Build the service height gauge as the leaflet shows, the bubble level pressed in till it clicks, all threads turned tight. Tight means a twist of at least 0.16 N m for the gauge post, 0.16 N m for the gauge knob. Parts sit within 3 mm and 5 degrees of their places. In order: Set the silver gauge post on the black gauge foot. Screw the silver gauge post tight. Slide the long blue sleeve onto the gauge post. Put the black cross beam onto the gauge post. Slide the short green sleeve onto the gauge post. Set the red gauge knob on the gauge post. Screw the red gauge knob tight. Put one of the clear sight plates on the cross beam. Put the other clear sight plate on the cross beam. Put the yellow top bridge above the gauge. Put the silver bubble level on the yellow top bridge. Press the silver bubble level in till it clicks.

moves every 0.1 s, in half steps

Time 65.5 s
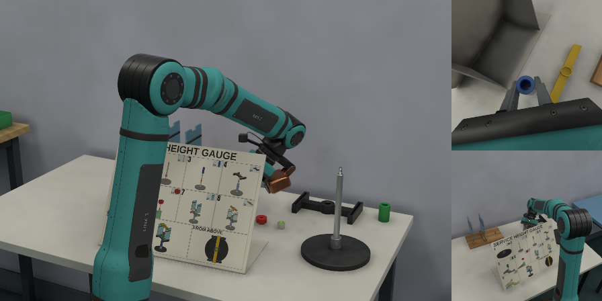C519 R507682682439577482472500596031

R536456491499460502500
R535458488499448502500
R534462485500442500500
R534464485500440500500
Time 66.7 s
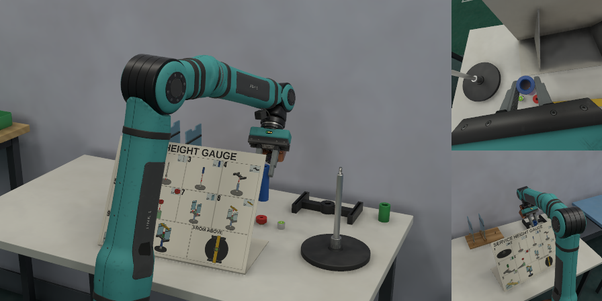C519 R526664676483577438403499526031

R537466486499440498500
R538464486500440498500
R542460484500444498500
R547452480500452500500
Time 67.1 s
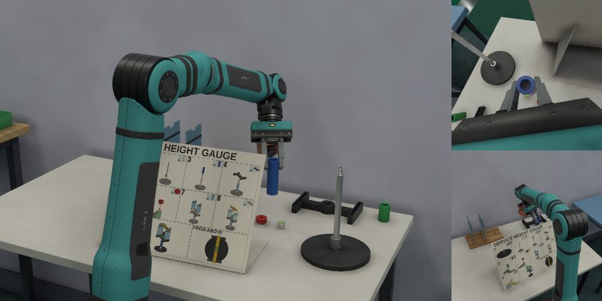C519 R533658673505577436400500491031

R553444474500464500500
R562432467500478500500
R572420458
R578410447
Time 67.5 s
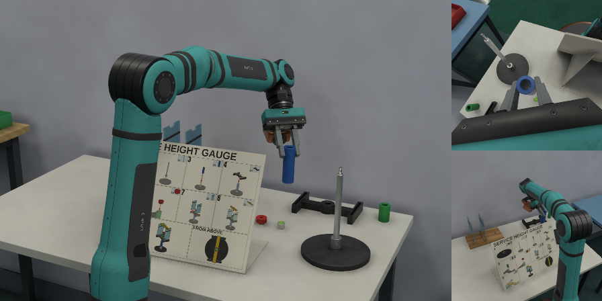C519 R545647668513577437402499479031

R579408439
R576408433
R575410428
R572414422
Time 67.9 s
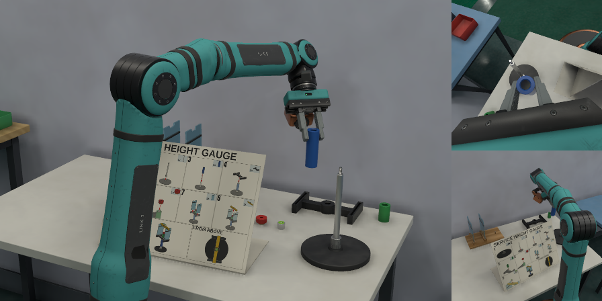C519 R558631657513577438402499479031

R569422417
R561434417
R554450422
R538476437
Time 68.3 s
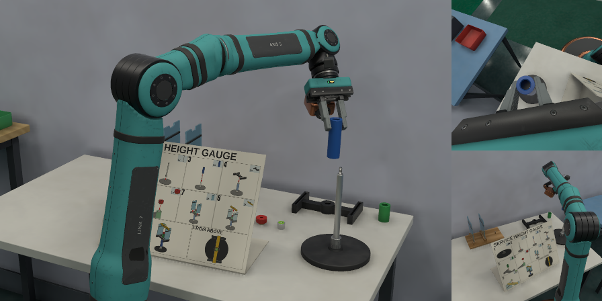C519 R569621643513577438402499479031

R524498454
R509516475
R503522488
R498516498
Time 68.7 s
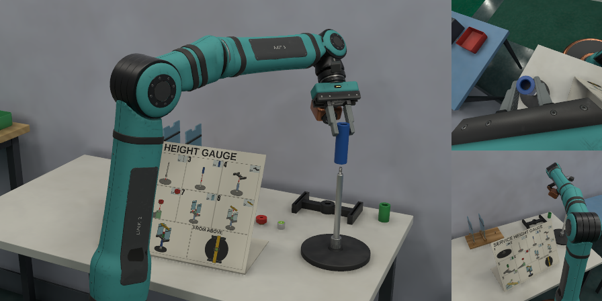C519 R572624638513577437402499479031

R496508499
hold
hold
hold
R498500500
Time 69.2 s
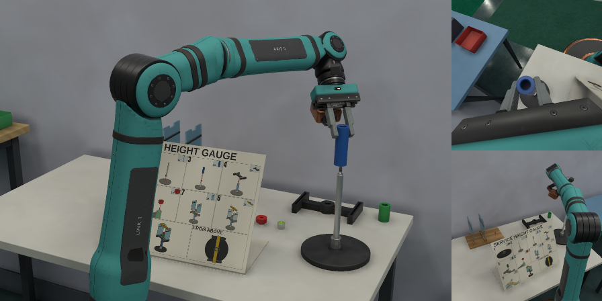C519 R572624638513577437402499479031

R498504500
R498512498
R498520498
R497528497
